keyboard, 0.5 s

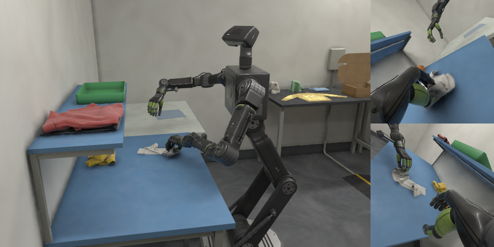R -191 602 2018, -10 97 -23, -34 -25 -91, 51, tips 15 14 124, 21 80 125, 4 80 125, -13 81 121, -28 82 110. L -76 716 1691, -34 86 38, 57 51 -65, 7, tips 17 -38 124, 21 -60 126, 4 -60 125, -13 -55 122, -28 -56 109. Base. Camera 1574, 0 31 95, 100 1 0

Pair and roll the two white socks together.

R> x1 L> d19 r12 s32 k13 q2 l12 x7 thumb 0 -1 -1
